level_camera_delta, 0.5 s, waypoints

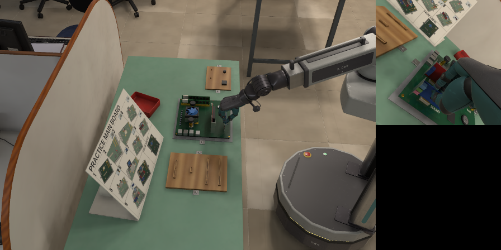R 163 1160 1183, -10 99 0, -99 -10 5, 0, tips 15 42 120, 22 52 120, 6 51 122, -8 29 64, -17 31 56. Base. Camera 1228, 0 71 71, 100 0 0

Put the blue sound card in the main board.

R501511501500500499500t508540470i496480489m498477483r500499499l500500500
